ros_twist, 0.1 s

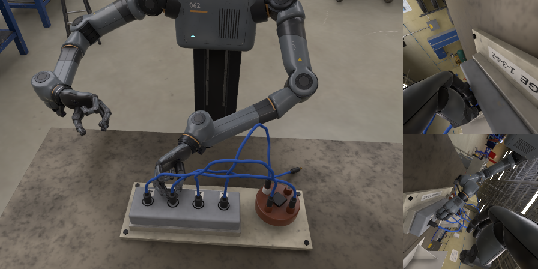R 570 -300 229, 89 43 -16, -42 90 10, 38, tips 17 20 124, 26 74 125, 6 74 125, -13 40 67. L 673 -68 101, 93 22 -31, -22 98 5, 3, tips 16 -37 123, 24 -55 124, 6 -58 123, -13 -41 64. Base. Camera 1186 77 856, -70 -8 -71, -11 99 0

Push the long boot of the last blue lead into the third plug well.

right_twist: {linear: {x: 0.000, y: 0.000, z: 0.000}, angular: {x: 0.00, y: 0.00, z: 0.00}}
right_gripper: {position: 0.038}
right_thumb: {thumb_x: 0.000, thumb_y: 0.000, thumb_z: 0.000}
right_index: {index_x: 0.000, index_y: 0.000, index_z: 0.000}
right_middle: {middle_x: 0.000, middle_y: 0.000, middle_z: 0.000}
right_ring: {ring_x: 0.000, ring_y: 0.000, ring_z: 0.000}
left_twist: {linear: {x: -0.002, y: -0.003, z: -0.015}, angular: {x: 0.00, y: 0.00, z: 0.00}}
left_gripper: {position: 0.000}
left_thumb: {thumb_x: 0.000, thumb_y: 0.000, thumb_z: 0.000}
left_index: {index_x: 0.000, index_y: 0.000, index_z: 0.000}
left_middle: {middle_x: 0.000, middle_y: 0.000, middle_z: 0.000}
left_ring: {ring_x: 0.000, ring_y: 0.000, ring_z: 0.000}
cmd_vel: {linear: {x: 0.000, y: 0.000}, angular: {z: 0.00}}
